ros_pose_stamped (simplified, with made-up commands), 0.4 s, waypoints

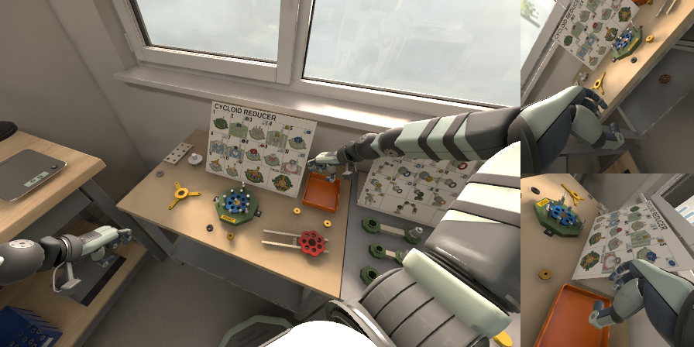R 456 -404 141, -2 5 -100, 92 39 0, 28, tips 13 12 91, 13 67 91, 5 37 62, -8 34 56. L 461 229 121, -1 0 -100, -70 71 0, 18, tips 13 -18 91, 14 -61 92, 5 -36 62, -8 -34 55. Base. Head -24 47. Camera 126 -32 648, 62 -27 -74, -41 -91 0
right_pose: {position: {x: 0.4557, y: -0.4041, z: 0.1407}, orientation: {x: -0.554, y: -0.832, z: -0.014, w: 0.021}}
right_gripper: {position: 0.0278}
right_thumb: {thumb_x: 0.0128, thumb_y: 0.0116, thumb_z: 0.0909}
right_index: {index_x: 0.0132, index_y: 0.0672, index_z: 0.0913}
right_middle: {middle_x: 0.0054, middle_y: 0.0368, middle_z: 0.0621}
right_ring: {ring_x: -0.0084, ring_y: 0.0338, ring_z: 0.0559}
left_pose: {position: {x: 0.4610, y: 0.2294, z: 0.1215}, orientation: {x: 0.379, y: -0.925, z: 0.001, w: 0.003}}
left_gripper: {position: 0.0181}
left_thumb: {thumb_x: 0.0133, thumb_y: -0.0179, thumb_z: 0.0911}
left_index: {index_x: 0.0142, index_y: -0.0610, index_z: 0.0916}
left_middle: {middle_x: 0.0052, middle_y: -0.0364, middle_z: 0.0622}
left_ring: {ring_x: -0.0081, ring_y: -0.0340, ring_z: 0.0554}
base: {forward: 0.0000, left: 0.0000, turn_left: 0.000}
head: {pan: -0.418, tilt: 0.827}

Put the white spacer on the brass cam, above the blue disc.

right_pose: {position: {x: 0.5436, y: -0.5225, z: 0.0799}, orientation: {x: -0.731, y: -0.682, z: -0.002, w: 0.012}}
right_gripper: {position: 0.0281}
right_thumb: {thumb_x: 0.0128, thumb_y: 0.0114, thumb_z: 0.0909}
right_index: {index_x: 0.0128, index_y: 0.0679, index_z: 0.0909}
right_middle: {middle_x: 0.0054, middle_y: 0.0370, middle_z: 0.0626}
right_ring: {ring_x: -0.0086, ring_y: 0.0338, ring_z: 0.0555}
left_pose: {position: {x: 0.4607, y: 0.2290, z: 0.1214}, orientation: {x: 0.379, y: -0.926, z: 0.001, w: 0.003}}
left_gripper: {position: 0.0179}
left_thumb: {thumb_x: 0.0133, thumb_y: -0.0176, thumb_z: 0.0911}
left_index: {index_x: 0.0142, index_y: -0.0611, index_z: 0.0916}
left_middle: {middle_x: 0.0052, middle_y: -0.0364, middle_z: 0.0623}
left_ring: {ring_x: -0.0082, ring_y: -0.0340, ring_z: 0.0555}
base: {forward: 0.0000, left: -0.0001, turn_left: 0.000}
